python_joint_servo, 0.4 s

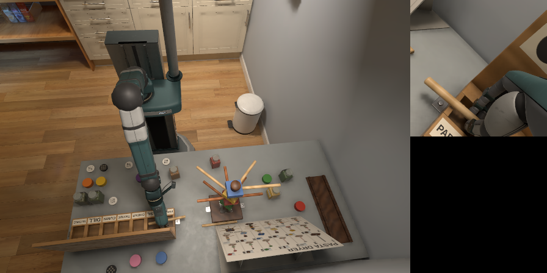R joints -8 50 105 -13 2, 645 100 45, 4 3 -100, 99 11 4, 6, tips 15 36 124, 21 57 126, 4 57 125. Torso joints 696. Base. Camera 841 231 1115, -51 7 -86, 9 100 3
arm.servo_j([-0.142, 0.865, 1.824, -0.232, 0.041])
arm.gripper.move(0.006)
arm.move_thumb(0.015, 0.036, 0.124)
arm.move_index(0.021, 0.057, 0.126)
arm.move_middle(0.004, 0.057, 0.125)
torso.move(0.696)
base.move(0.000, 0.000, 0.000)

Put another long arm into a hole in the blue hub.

arm.servo_j([-0.147, 0.797, 1.850, -0.181, 0.035])
arm.gripper.move(0.000)
arm.move_thumb(0.017, 0.054, 0.117)
arm.move_index(0.020, 0.043, 0.121)
arm.move_middle(0.004, 0.050, 0.123)
